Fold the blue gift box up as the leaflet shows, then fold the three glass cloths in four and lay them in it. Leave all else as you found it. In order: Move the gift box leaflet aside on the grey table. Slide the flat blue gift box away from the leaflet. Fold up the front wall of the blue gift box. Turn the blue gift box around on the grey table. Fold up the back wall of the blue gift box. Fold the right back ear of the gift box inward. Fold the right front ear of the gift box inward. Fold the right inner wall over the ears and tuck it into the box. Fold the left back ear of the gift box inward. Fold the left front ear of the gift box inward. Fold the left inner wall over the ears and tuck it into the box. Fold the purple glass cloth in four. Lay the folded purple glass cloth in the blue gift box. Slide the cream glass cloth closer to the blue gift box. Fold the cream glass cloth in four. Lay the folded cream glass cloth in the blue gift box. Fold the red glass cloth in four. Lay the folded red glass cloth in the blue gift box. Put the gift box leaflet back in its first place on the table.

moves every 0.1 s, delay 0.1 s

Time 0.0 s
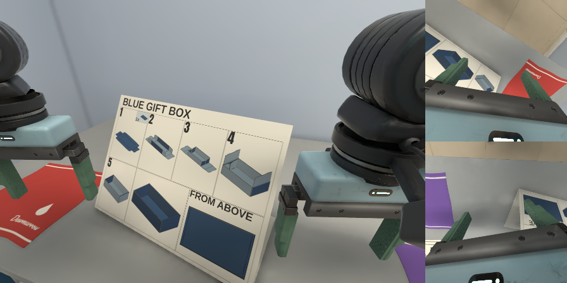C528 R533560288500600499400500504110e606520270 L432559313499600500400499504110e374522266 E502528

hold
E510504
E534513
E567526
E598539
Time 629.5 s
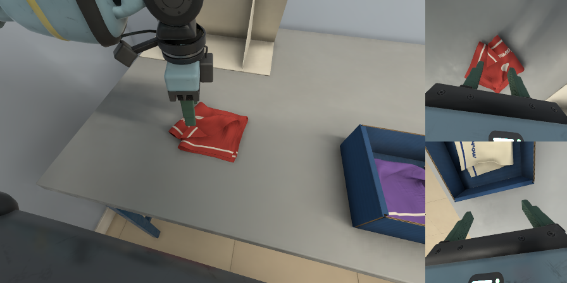C555 R641567269500600500524500597101e636535196 L486577322500600500501500600050e409522311 E514555

L500505506497498500478
L499508508495497500500
L499509509494496499483
L499510510493496499500
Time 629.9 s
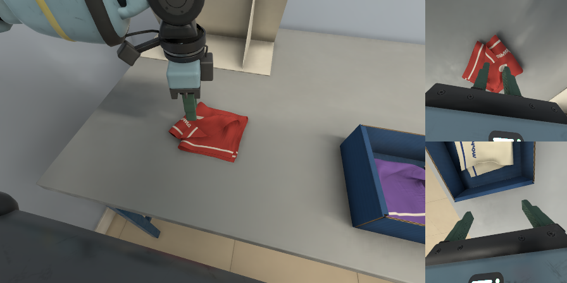C555 R641567269500600500524500597101e636535196 L485579324500600496498504600028e410524311 E514555

L499510511493496500492
L499511510494496500500e504506502
L499512508496497500500e502504501
L499514504
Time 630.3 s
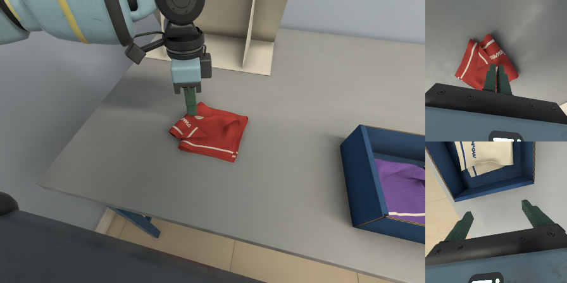C555 R641567269500600500524500597101e636535196 L485584328501599486492514599004e411528312 E514555

L500515502499500500500
L500512501
L500508500
hold
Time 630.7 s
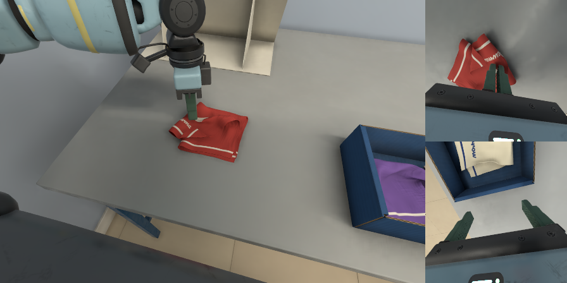C555 R641567269500600500524500597101e636535196 L485590330501599483491517598004e412530313 E514555

L500501500
hold
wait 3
L500502500
L500504499
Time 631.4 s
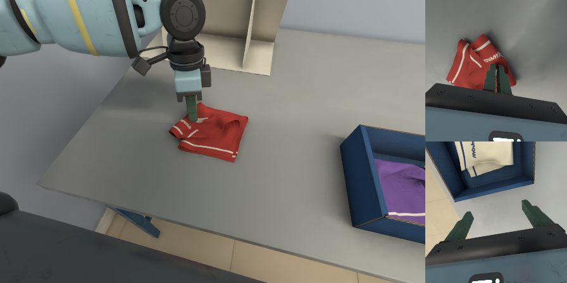C555 R641567269500600500524500597101e636535196 L485591330501599484491516598004e412531313 E514555

L500504499
L500504500
L500504500
L500504499
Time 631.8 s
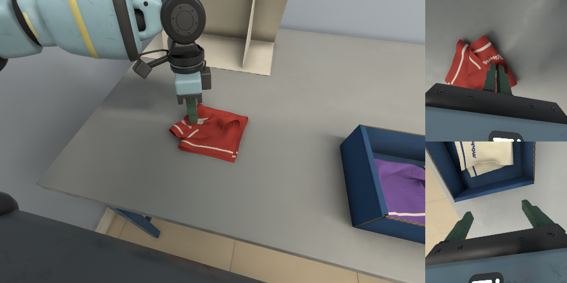C555 R641567269500600500524500597101e636535196 L485592329501599484491516598004e412532313 E514555

L500505499
L500504499500500500500
L500504498503500500500
L500504497506500501505
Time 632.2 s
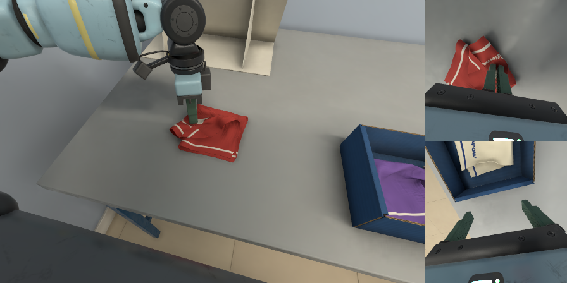C555 R641567269500600500524500597101e636535196 L485592329501599484491516598004e412532313 E514555

L500504496505500501500
L500504496502500500507
L500503496501500500500
L500503497501500501506
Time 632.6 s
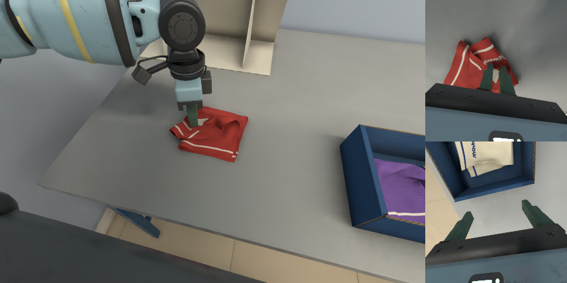C555 R641567269500600500524500597101e636535196 L485592328501600491491509599014e410531313 E514555

L500503496
L500503496500500500506
L500503496
L500503497499500500505
